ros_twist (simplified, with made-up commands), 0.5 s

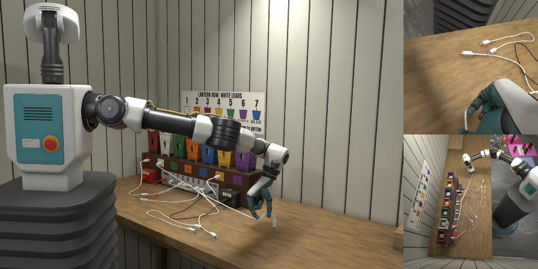R 199 -662 64, -22 -25 -94, 4 96 -26, 13, tips 14 27 125, 15 66 125, 6 44 74, -10 40 66, -21 39 60. Base. Camera -1035 -544 530, 99 8 -14, 8 -100 0

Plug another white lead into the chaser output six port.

twist: {linear: {x: 0.001, y: 0.018, z: 0.013}, angular: {x: -0.02, y: 0.02, z: 0.00}}
gripper: {position: 0.011}
thumb: {thumb_x: 0.003, thumb_y: 0.009, thumb_z: 0.000}
index: {index_x: -0.001, index_y: 0.007, index_z: 0.002}
middle: {middle_x: 0.000, middle_y: 0.000, middle_z: 0.000}
ring: {ring_x: 0.000, ring_y: 0.000, ring_z: 0.000}
little: {little_x: 0.000, little_y: 0.000, little_z: 0.000}
cmd_vel: {linear: {x: 0.064, y: 0.191}, angular: {z: -0.004}}
